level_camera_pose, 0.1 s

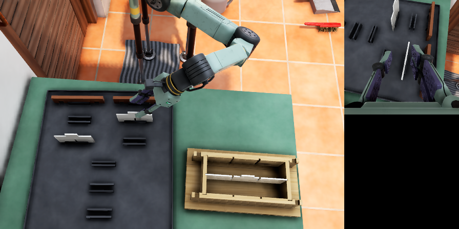R -86 892 390, -69 71 -14, -19 0 98, 38. Base. Camera 1048, 2 93 38, 100 -2 0
R479723348431571486481500598038 B500500500

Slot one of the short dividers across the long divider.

R476724349431572496494500600038
